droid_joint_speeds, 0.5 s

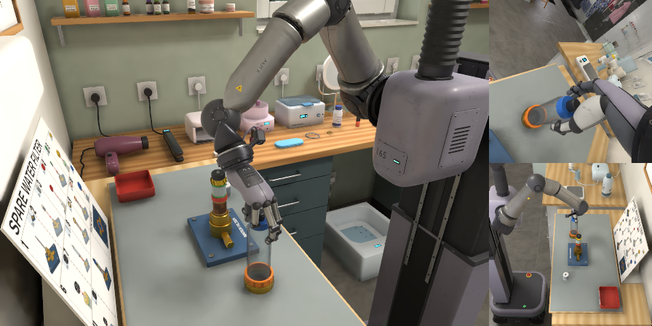R joints 145 -11 10 97 -131 57 60, 441 40 153, 0 0 -100, -23 97 0, 56, tips 12 5 105, 20 74 106, 5 74 106, -8 34 55. Torso joints 790. Base. Camera 652 501 533, -33 -83 -45, -93 37 -1

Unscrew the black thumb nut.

[0.19, 0.01, 0.00, -0.09, -0.08, 0.22, 0.20, 0.30, 0.000, 0.000, 0.000, 0.000, 0.000, 0.000, 0.000, 0.000, 0.000, 0.000, 0.000, 0.000, 0.000, 0.000, 0.000, 0.000]
